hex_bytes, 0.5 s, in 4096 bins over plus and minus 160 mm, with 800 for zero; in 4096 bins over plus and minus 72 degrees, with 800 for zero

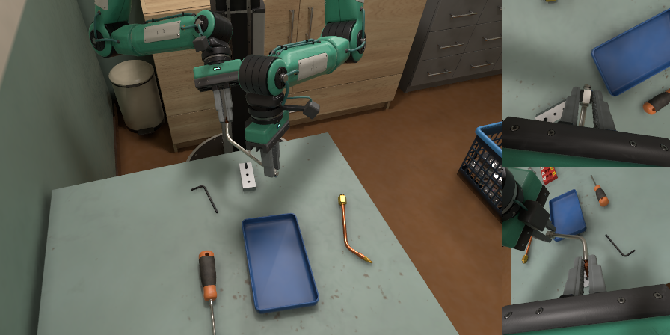R -63 535 654, 14 63 -76, -98 17 -5, 8. L 39 584 540, 10 97 -23, -47 -15 -87, 19. Camera 1505, -1 73 68, 100 1 0

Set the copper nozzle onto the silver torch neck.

80D83181C8F57FC969D668017FF800800800800FFF
